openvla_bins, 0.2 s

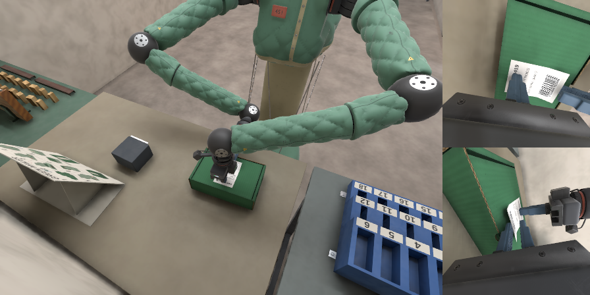R 48 41 849, -35 89 -31, -15 -38 -91, 16. L 9 117 799, 3 63 77, 37 -73 58, 0. Base. Camera 781, -3 -63 -77

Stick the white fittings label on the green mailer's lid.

133 114 133 128 128 128 37 128 123 126 128 128 128 0 128 128 128
